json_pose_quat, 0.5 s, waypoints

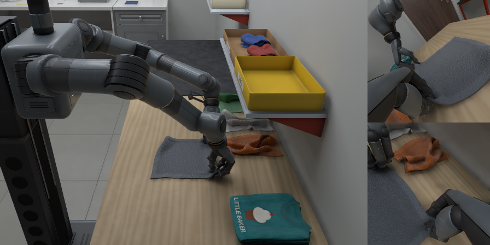R 596 -130 28, -39 0 -92, 89 25 -38, 0, tips 16 46 121, 24 56 125, 6 56 124, -13 53 121. L 591 75 21, -1 -14 -99, 2 99 -14, 0, tips 15 -45 121, 24 -55 124, 6 -55 125, -13 -51 121. Base. Camera 477 -1061 782, 1 86 -51, 100 -1 0
{"right": {"position": [0.596, -0.130, 0.028], "rotation": [0.159, -0.600, -0.775, 0.123], "gripper": 0.000, "thumb": [0.016, 0.046, 0.121], "index": [0.024, 0.056, 0.125], "middle": [0.006, 0.056, 0.124], "ring": [-0.013, 0.053, 0.121]}, "left": {"position": [0.591, 0.075, 0.021], "rotation": [0.002, -0.009, -0.998, 0.070], "gripper": 0.000, "thumb": [0.015, -0.045, 0.121], "index": [0.024, -0.055, 0.124], "middle": [0.006, -0.055, 0.125], "ring": [-0.013, -0.051, 0.121]}, "base": [0.000, 0.000, 0.000]}

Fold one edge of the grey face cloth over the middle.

{"right": {"position": [0.601, -0.132, 0.028], "rotation": [0.143, -0.604, -0.775, 0.118], "gripper": 0.019, "thumb": [0.017, 0.027, 0.123], "index": [0.026, 0.066, 0.124], "middle": [0.006, 0.066, 0.125], "ring": [-0.015, 0.067, 0.121]}, "left": {"position": [0.593, 0.081, 0.020], "rotation": [0.002, -0.008, -0.998, 0.069], "gripper": 0.020, "thumb": [0.017, -0.027, 0.124], "index": [0.026, -0.066, 0.125], "middle": [0.006, -0.066, 0.124], "ring": [-0.015, -0.067, 0.121]}}
